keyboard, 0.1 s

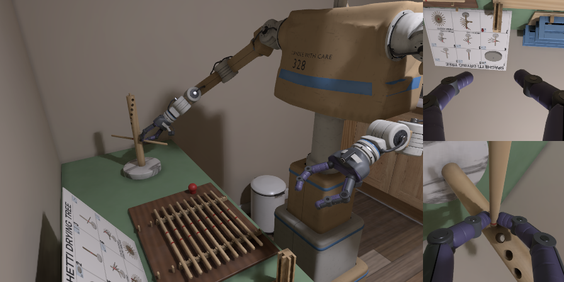R -336 484 1184, -78 62 -13, -38 -62 -69, 4, tips 0 -10 146, 0 10 146. L 205 370 529, -84 44 -32, 41 11 -91, 48, tips 0 33 146, 0 -32 147. Base. Camera 654, -2 39 92, 100 5 0

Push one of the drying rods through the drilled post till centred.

R> x4 thumb 0 -5 2 index 0 7 3 L> x1
